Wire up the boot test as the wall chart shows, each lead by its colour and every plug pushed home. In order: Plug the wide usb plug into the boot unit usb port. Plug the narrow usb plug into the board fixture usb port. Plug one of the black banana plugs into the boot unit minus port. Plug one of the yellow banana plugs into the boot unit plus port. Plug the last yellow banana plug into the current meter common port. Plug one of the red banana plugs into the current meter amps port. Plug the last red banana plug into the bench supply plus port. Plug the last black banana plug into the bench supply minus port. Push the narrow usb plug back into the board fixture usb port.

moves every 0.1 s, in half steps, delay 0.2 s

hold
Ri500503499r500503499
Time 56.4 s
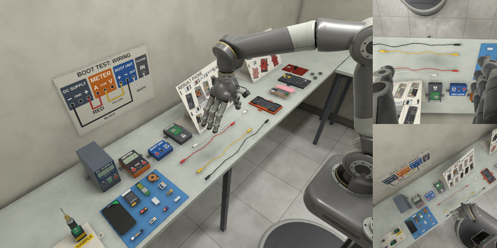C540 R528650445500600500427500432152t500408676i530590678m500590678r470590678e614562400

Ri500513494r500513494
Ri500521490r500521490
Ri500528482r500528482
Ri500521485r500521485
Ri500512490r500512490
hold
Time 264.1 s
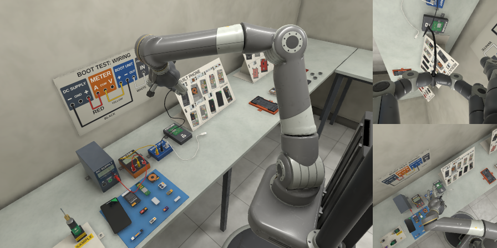C540 R471623455509582557415477547004t500483658i530594676m500510661r470594676e561572424

R417490445496466489500e430526503
R417494445496466489500e425530500
R415498443494464491500e425534498
R415504443494464491500e423538495
R415510443494466491500e423540489
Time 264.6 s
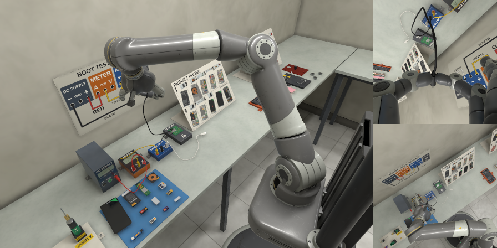C540 R448620439500584554402490516004t500483658i530594676m500510661r470594677e540580423

R416522439493466493500e423546487
R420532438491466492500e429550488
R430544440491466492500e436550492
R438558439491468494500e447550498
R453570440491470496500e460552508
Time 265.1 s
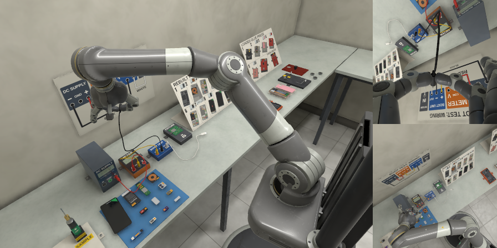C540 R424626422492589546401500483004t500483658i530594676m500510661r470594676e519593419

R466580443491470496500e470554521
R478586447493472497500e478554528
R487592451493474497500e484556531
R495596454491476496500t500517488m500474482e487558534
R500598457491478496500t500518488m500473481e489562535
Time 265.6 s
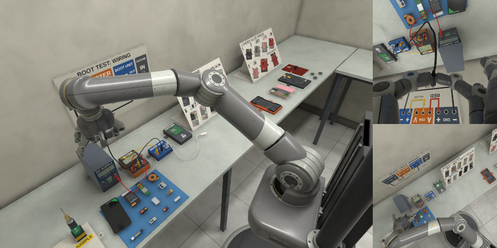C540 R413648406486592536410503456004t500483658i530594676m500510661r470594676e510608423

R501598462490480498500m500472480e490564533
R505600464492482498500t500517489m500474482r500499500e492568531
R505600466492482498500t500518488m500473481e491570527
R504602470494484499500t500517489i500499500m500474482e491570523
R502606478494488499500t500514491m500478486r500499500e494574521
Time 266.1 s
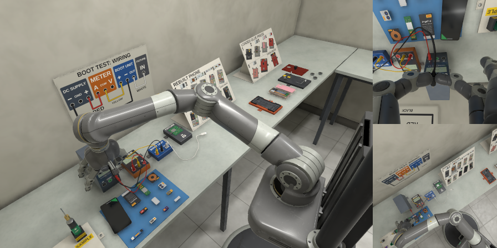C540 R413676394483595525421502439004t500483658i530594676m500510661r470594677e506626431

R499606485494490499500e491578515
R488600498496492499500r500501500e492574509
R475594512498494500500t500516489m500475483e491576502
R466572526498496500500t500517488i500501500m500473481
R460542537t500518487m500472479
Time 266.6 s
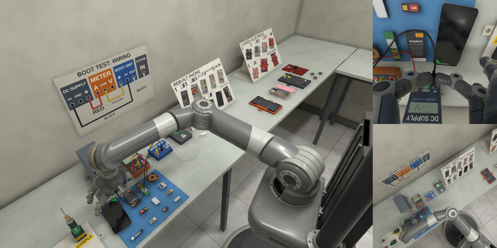C540 R412704390482596520427500431004t500484658i530593677m500510661r470593677e504647434

R464516538
R472504529500498502500m500472480
R482498521
R489496514t500517488m500473481
R493498507t500514491i500497501m500478486r500497501
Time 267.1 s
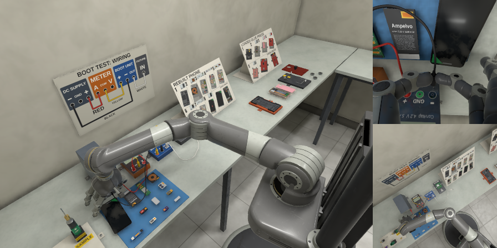C540 R403713398482597518429500430004t500484658i530594676m500511661r470594677e502652432

Rt500511493i500494502m500483490r500495502
Rt500509494i500497501m500486492r500497501
R502498500i500501500r500501500
hold
hold
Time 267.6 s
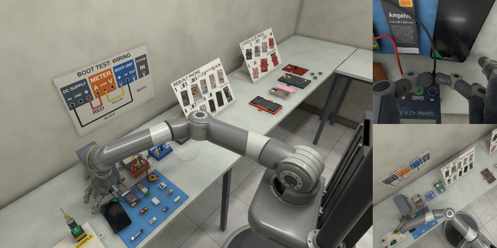C540 R401713400482597518429500430004t500484658i530590678m500511661r470591678e502652432

hold
R497500506i500501499r500501499
R494500509
R492500509
R492500509e498508498
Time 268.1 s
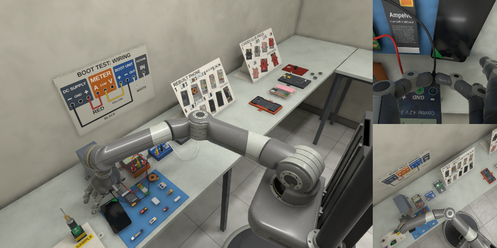C540 R401713401481597518429500430004t500484658i530593677m500511661r470593677e502652432

R492500509e496508497
R495500507e496504497
R495498507
R495500507
hold
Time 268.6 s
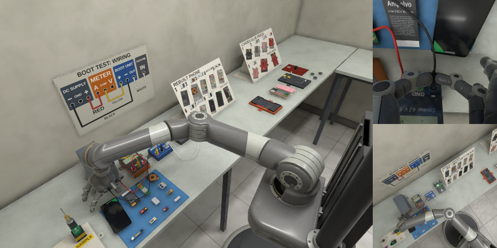C540 R399713403482597518429500430004t500484658i530594676m500511661r470594676e501654431

Rt500511493m500483490
Rt500513492i500501500m500480488
Rt500514491m500478486
Rt500517489m500474482
R495500503t500518488m500472480
R493500507
R492498509
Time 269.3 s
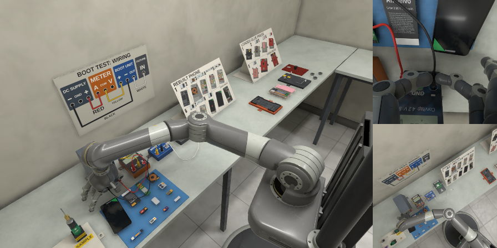C540 R398713403481597518429500430003t500484658i530595676m500511662r470594676e501654431

R494498509
R494498511
R493500515
R491500515
R489500514
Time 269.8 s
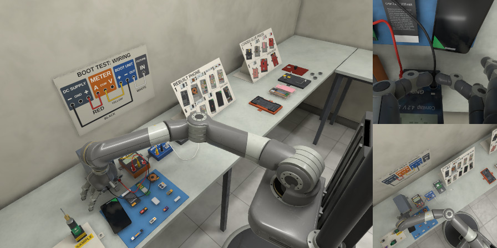C540 R397713404482597518429500430003t500484658i530595676m500511662r470594676e501654430

R487500514
R489498514
Rt500517489m500471478
R491498513
R497498507
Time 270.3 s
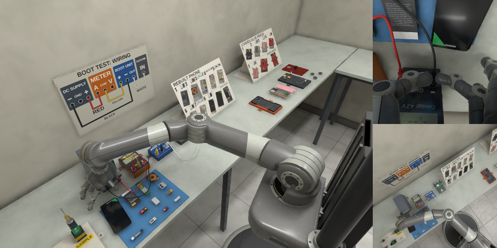C540 R396713405482597518429499430003t500484658i530595676m500510662r470594676e500654430

R502498502
hold
R502498502
hold
hold
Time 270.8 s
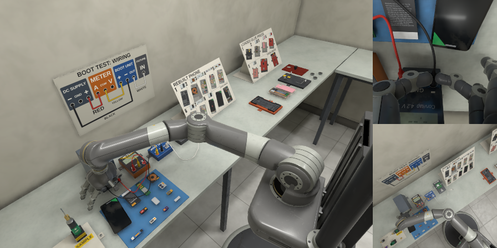C540 R396713405481597518429500430003t500484658i530595676m500510662r470594676e500654430

Rt500509495m500484490
Rt500500499m500499500
Rt500498500m500501500
Rt500497500m500503500
Rt500495500m500504500
R502500500t500492500i500508496m500510499r500509496
Ri500517491m500512498r500519489
Rt500497500i500517490m500508499r500520489
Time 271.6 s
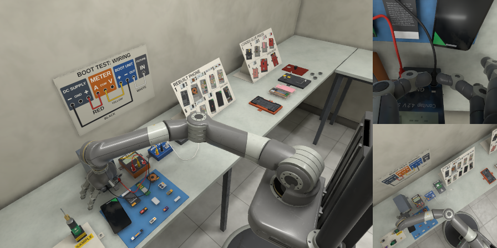C540 R397713405481597518429500430010t500480658i530595676m500514662r470594676e501653430

Ri500516489m500503499r500519488
Ri500514489r500514490
R502494498i500512491m500499500r500509493
R505484495
R508470491i500504497r500503497
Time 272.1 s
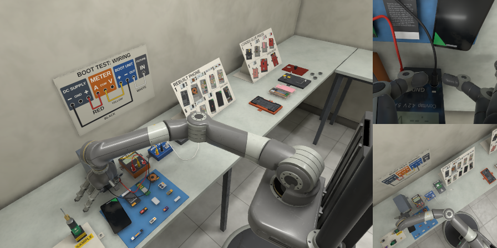C540 R397713405481597518429500430023t500476658i530618662m500523660r470621660e501653430

R513460486e502480502
R518458481e502482502
R520462479
R515472487
R507486493
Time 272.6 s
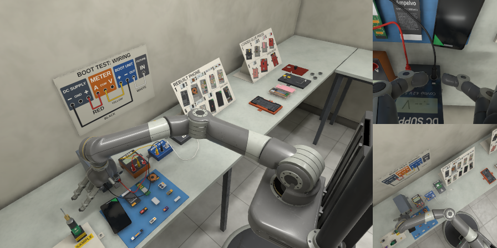C540 R400704401481596518429499430022t500476658i530625657m500522660r470624657e502648432

hold
hold
hold
R500492500
R502484500
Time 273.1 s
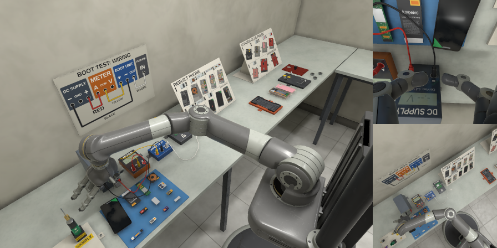C540 R402701400481596518429500430022t500476658i530625657m500522660r470624657e502646432

R509474504500502500500
R518466512500506500500
R535458529498514502500
R554456547495520503500e546466548
R573456565494526501500e564464559
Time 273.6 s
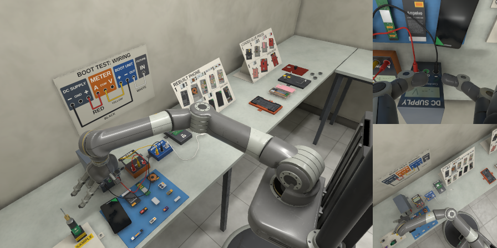C540 R405694402482596519426499432022t500476658i530625657m500522660r470624657e506640435

R583462575494532499500e578460562
R588468580496534499500e581456556
R592474583496536497500e586458551
R591480585495538495500e584454541
R591486585495538493500e583458534
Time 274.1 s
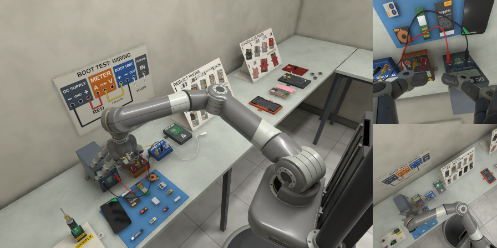C540 R426684421484597520411495455022t500476658i530625657m500522660r470624657e527629452

R594488583497540493500e582460528
R594492583500540492500e581462522
R594496583500540492500e579464515
R594500583500542492500e577466511
R594504583500542490500e572468506
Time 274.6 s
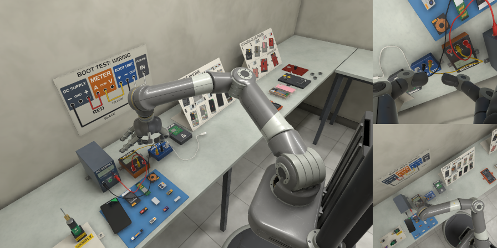C540 R452680444496598521400498491022t500476658i530625657m500522660r470624657e552619460

R594508581502542490500e567468501
R594510581502544490500e565472498
R594512581502544490500e560476497
R594518581504544491500e556482497
R593522579504544491500e550486495
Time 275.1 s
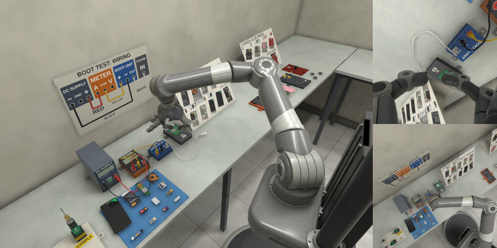C540 R479682467511597520405504532022t500476658i530625657m500522660r470624657e571612461

R593528577504544491500e544492496
R591532577506542491500e539496497
R584540571506540491500e535504501
R575546564505536493500e527512505
R556548546505526495500e521518508
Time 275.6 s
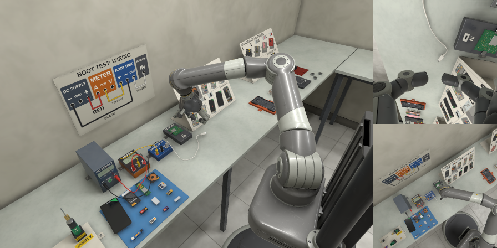C540 R506690488527595516427509568022t500476658i530625657m500522660r470624657e584610460

R533544527505516497500
R516536511502508498500i500501499
R504528503i500502498
R500520500
R498512500i500501499
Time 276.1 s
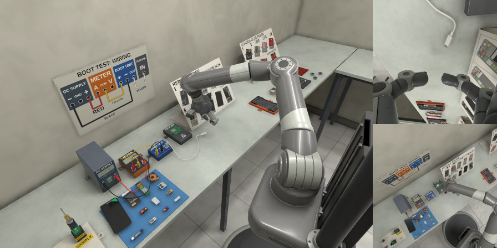C540 R517701497533594513442509581022t500476658i530625657m500522660r470624657e587615462

R498506500
Ri500499501
hold
hold
R503504493500502500500
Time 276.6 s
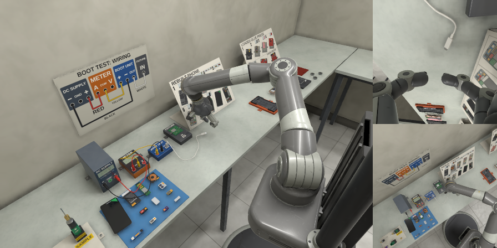C540 R517704497533594513442509581022t500476658i530625656m500522660r470624657e587616463

R506510481500506500500
R508512467500510500500
R512512458500512500500e507490495
R516512450500516500500e509488494
R515514446500518500500e505486493
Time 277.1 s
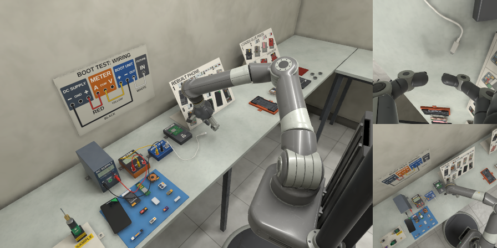C540 R519706491533594511447509584022t500476658i530625657m500522660r470624657e588614462

R515516446498516500500
R513520452498514500500
R511526465498512500500
R506532479498508500500
R502532492
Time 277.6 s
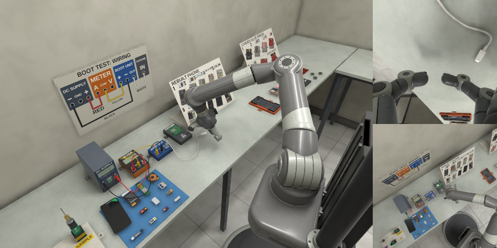C540 R522712477535594506460509591022t500476658i530625657m500522660r470624657e590611460

R500528498500500500500
R502522498e502520509
R503516494
R508506489
R516500483
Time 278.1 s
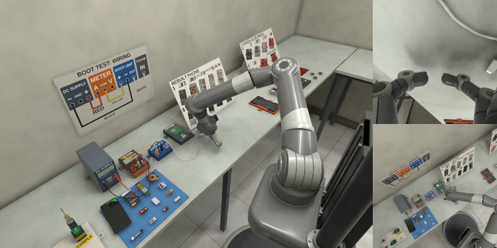C540 R523719476535593506461509592022t500476658i530625657m500522660r470624657e589616462

R521500478
R521500476
R521500474
R521500474e520494494
R521500474e520496494
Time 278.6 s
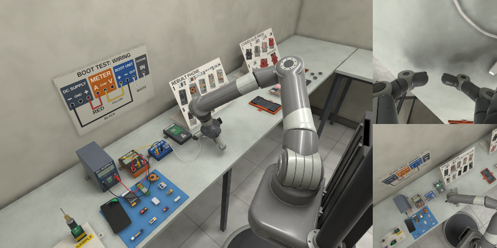C540 R528719470535594506461508592022t500476658i530625657m500522660r470624657e594613460

R521498474e518494493
R521498474
R521500474
R521498478
R516494481
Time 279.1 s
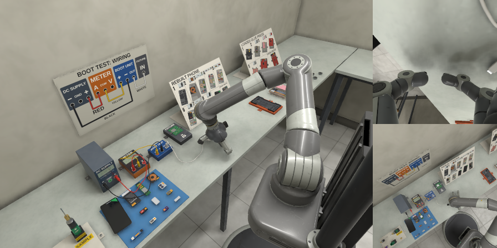C540 R534719462535594506461508592022t500476658i530625657m500522660r470624657e599611458

R511482488
R500472498
R487474516501506506500e513494494
R475480532501512515500e523508498
R469488543500518518500e524516503
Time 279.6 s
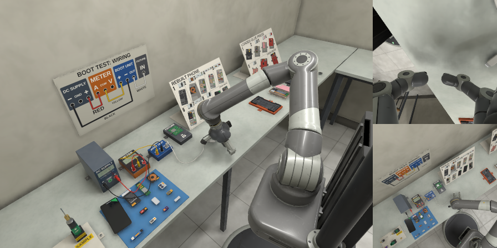C540 R535714461533594506463507592022t500476658i530625657m500522660r470624657e602607456

R462494548502520521500e521524506
R457496555503520525500
R456498557505522527500
R459498551505520525500
R465498544504518521500e519530508
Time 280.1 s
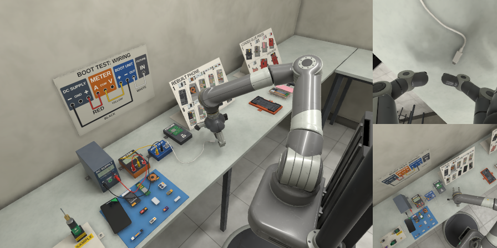C540 R524712475513599504480499598022t500476658i530625657m500522660r470624657e608613457

R473500535503514517500
R481500525504510513500
hold
R498500502
hold
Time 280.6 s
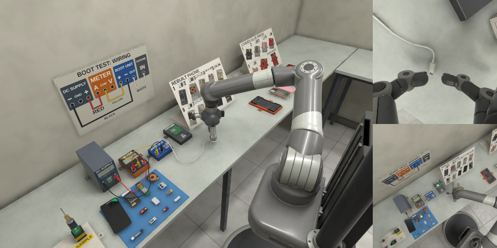C540 R517712483500600505492495600022t500476658i530625657m500522660r470624657e610618458

hold
R498514498508504502500
R497530495514508503500
R497538495518508501500
R497540495518508501500e493506505
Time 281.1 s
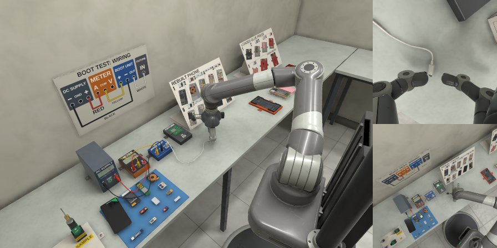C540 R517715483500599511495489599022t500476658i530625657m500522660r470624657e610618458

R497534495510506502500e497514507
R498526498504502501500e497516507
R500518500
R500514500
hold
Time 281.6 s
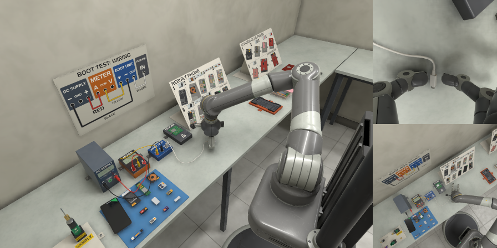C540 R516724482500598519499481598022t500476657i530625657m500522660r470624657e609621460

R502508502t500503501m500496500
Rt500504501m500495500
Rm500495500
Rt500504501m500495500
Rm500495500
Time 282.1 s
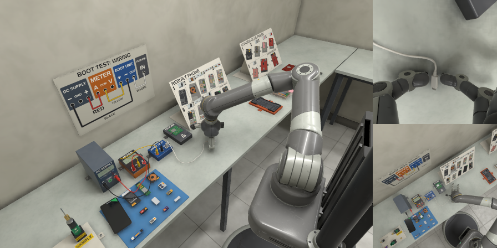C540 R516724482500598518499482598015t500479657i530625657m500518660r470624657e609622460

Rt500503501m500495500
Rt500503501m500495500
Rt500503501m500498500
Rt500501499i500498502m500495497r500498502
R502500502i500497503r500496503
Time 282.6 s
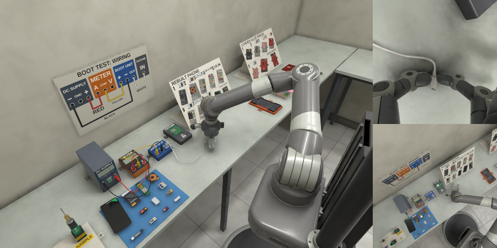C540 R516724482500598518499482598008t500482657i530625657m500513661r470624657e609622460

R501494504r500495504
R500488502t500502500i500497502m500495498r500495504
R500482500t500503499i500498502
R500474500t500504499i500498501m500496499r500497503
R500468500t500505498i500496503m500495499r500497502
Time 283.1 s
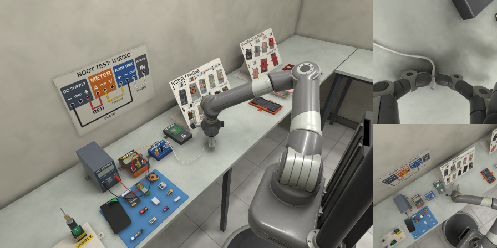C540 R516721483500598519499481598005t500482658i530621660m500510659r470619662e609619459

R500468500t500506497m500494498r500497503e506484491
R500470500i500495504m500493497r500497502e505488493
R500482500t500507496i500495503m500492497r500497502
Rt500508495i500496503m500492496r500499500
R500500500i500497502m500491496r500498501
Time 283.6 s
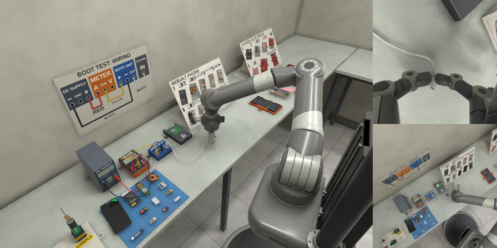C540 R517714483500598519499481598004t500482658i530615665m500510659r470614665e610615457

hold
R500498500t500510494i500498502m500490495r500497502
R498492500
R500484500t500511494i500497502m500489495r500497502
R509472504500494500500t500511493i500498501m500488494r500497502
R522464510498486502500
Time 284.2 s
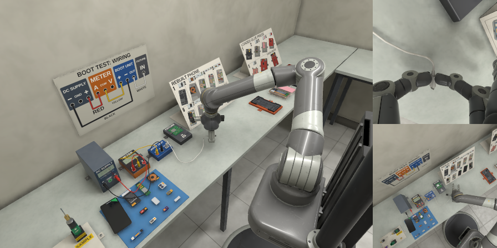C540 R516712483500598519499481598004t500483659i530611668m500510659r470611667e610614456

R544466523494476501500t500512492i500498501m500486493r500497502e556516482
R566476535490470498500e571532481
R577498542487468495500t500513491i500497502m500485492r500497502e566546486
R574524537485470495500
R550550524487478495500i500497502m500484491r500497502
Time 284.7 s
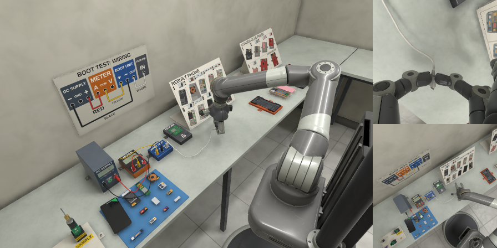C540 R531705490497599512476488596004t500483659i530608669m500510660r470608669e625619452

R527566509493488497500t500514490i500497502
R510562502496494497500e506544511
R502548498t500515489i500497501m500482490r500498501e500536510
R500534498
R498522500t500516488i500497501m500481489r500497501
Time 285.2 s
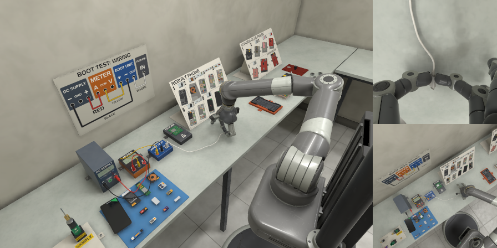C540 R538720493498600504464496593003t500483659i530604672m500510659r470605671e630633454

R500514500
R500508500t500513491m500485492r500498501
Rt500505498i500500501m500494498r500500501
R500506500t500499500i500501500m500501500
Rt500497500m500502500r500501500
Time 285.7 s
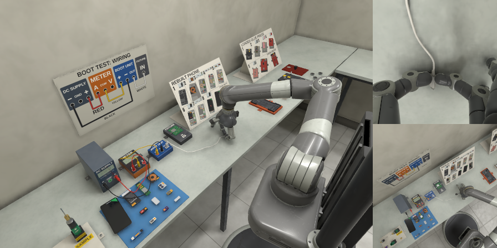C540 R538723493498600505464494593003t500483659i530603672m500510659r470603672e630634454

Rt500496500i500501499m500504500
Rt500495500m500505500r500501499
Rt500492500i500507496m500511501r500505497
Rt500496500i500512492m500509501r500508495
Rt500498500i500515490r500517488
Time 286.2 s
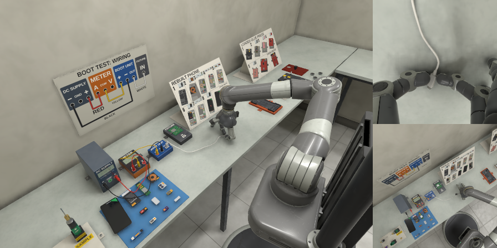C540 R538724493498600506465494593014t500478659i530606671m500515659r470606671e630634454

Rt500501499i500515488m500502500r500517486
Ri500510492r500512490
R500492498
R500484498r500504496
R500474500r500503497
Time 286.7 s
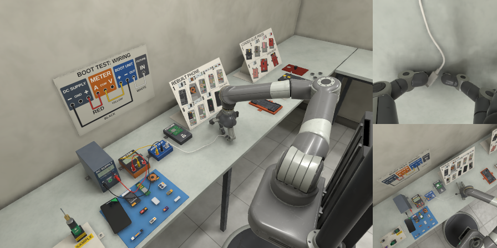C540 R538723493498600504465495593021t500476658i530625657m500521660r470622659e629634454

R500466500
R500462500r500504497e501480494
R500462500e501482494
R500470500r500502498e501484494
R500480500
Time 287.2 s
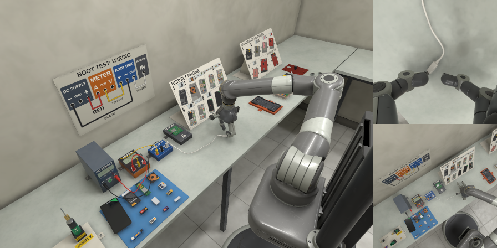C540 R538714493498600505465495593021t500476658i530625657m500521660r470624657e630628452

hold
hold
hold
R498504498506508501500t500501500m500498499r500499501
R496508497510516500500t500503499i500497502m500495498r500496504
